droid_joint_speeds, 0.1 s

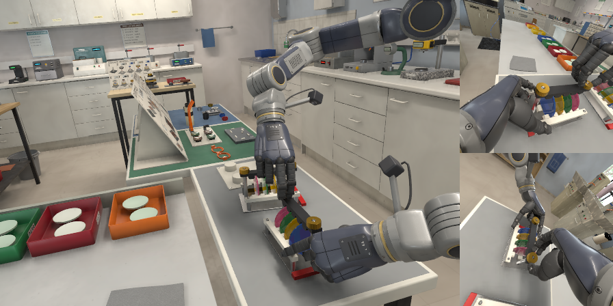R joints 49 79 -101 89 104 -50 -44, 481 -122 964, 0 0 -100, 26 97 0, 25, tips 15 26 124, 23 66 125, 6 67 125, -10 41 62, -21 39 57. L joints 71 13 -94 94 42 -38 28, 475 -6 897, 2 -76 -65, -100 -2 -1, 61, tips 16 4 125, 17 -99 126, 6 -45 63, -11 -43 56, -22 -42 51. Torso joints 658. Base. Camera 712 428 1274, -21 -91 -35, -96 25 -8

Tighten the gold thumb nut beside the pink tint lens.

[-0.57, -0.12, 0.35, -0.88, 0.54, -1.27, -1.90, 0.73, 0.000, 0.000, 0.000, 0.000, 0.000, 0.000, 0.000, 0.000, 0.000, 0.000, 0.000, 0.000, -0.006, -0.001, 0.012, 0.00, 0.00, -0.01, -0.01, 0.01, 0.01, -0.01, 0.52, 0.000, 0.000, 0.000, 0.000, 0.000, 0.000, 0.000, 0.000, 0.000, 0.000, 0.000, 0.000, 0.000, 0.000, 0.000, 0.003, 0.000, 0.000, 0.00]
